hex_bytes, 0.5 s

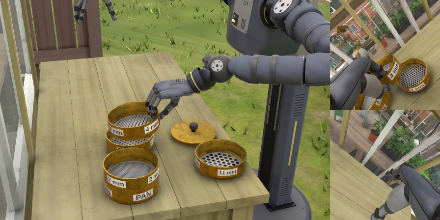R -229 397 1407, 0 100 0, -95 0 -31, 96, tips 15 -12 123, 21 106 124, 4 106 125, -13 107 122, -28 104 102. L -22 565 1049, -36 93 3, 93 36 -2, 3, tips 16 -35 124, 21 -54 126, 4 -51 123, -13 -48 121, -28 -56 109. Base. Camera 708, 0 47 88, 100 0 0

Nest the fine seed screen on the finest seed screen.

80080080080080080000080080080080080080080080080080080080080080080031B7E88697DC6DA4DBFFF7EF80A8018008008008008008008087EC80C800800800800800800
